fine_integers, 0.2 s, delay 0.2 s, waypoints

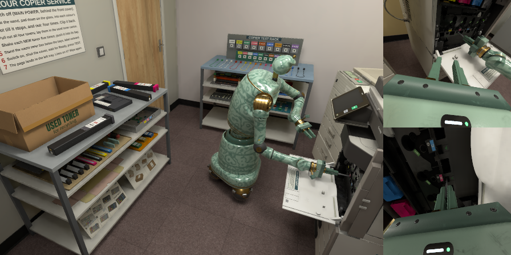R 690 -282 600, 100 2 -2, -2 0 -100, 4. L 529 -9 675, 73 -59 -35, -63 -78 0, 28. Base. Camera 330 -1739 1629, -36 79 -50, 91 41 0
69005,-28241,59965,-12374,12094,-11866,366,52880,-857,67493,21761,-7703,15077,2771,0,0,0

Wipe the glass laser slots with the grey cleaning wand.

71295,-28190,59640,-12521,12326,-11840,0,52934,-867,67467,21760,-7706,15073,2771,-5,13,-1
